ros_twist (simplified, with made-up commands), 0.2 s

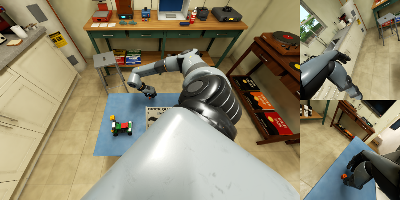R 423 -390 51, 1 0 -100, -69 -72 0, 28, tips 17 24 124, 25 69 125, 6 68 125, -13 40 67. L 433 471 414, 1 0 -100, -100 0 -1, 96, tips 17 13 122, 29 -106 123, 6 -107 125, -18 -107 121. Base. Head -46 58. Camera 98 -51 723, 37 -39 -85, -72 -69 0

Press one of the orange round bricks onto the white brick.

right_twist: {linear: {x: 0.001, y: -0.001, z: -0.021}, angular: {x: 0.00, y: 0.00, z: 0.00}}
right_gripper: {position: 0.028}
right_thumb: {thumb_x: 0.000, thumb_y: 0.000, thumb_z: 0.000}
right_index: {index_x: 0.000, index_y: 0.000, index_z: 0.000}
right_middle: {middle_x: 0.000, middle_y: 0.000, middle_z: 0.000}
right_ring: {ring_x: 0.000, ring_y: 0.000, ring_z: 0.000}
left_twist: {linear: {x: 0.000, y: 0.000, z: 0.000}, angular: {x: 0.00, y: 0.00, z: 0.00}}
left_gripper: {position: 0.096}
left_thumb: {thumb_x: 0.000, thumb_y: 0.000, thumb_z: 0.000}
left_index: {index_x: 0.000, index_y: 0.000, index_z: 0.000}
left_middle: {middle_x: 0.000, middle_y: 0.000, middle_z: 0.000}
left_ring: {ring_x: 0.000, ring_y: 0.000, ring_z: 0.000}
cmd_vel: {linear: {x: 0.000, y: 0.000}, angular: {z: 0.00}}
head: {pan: 0.00, tilt: 0.00}
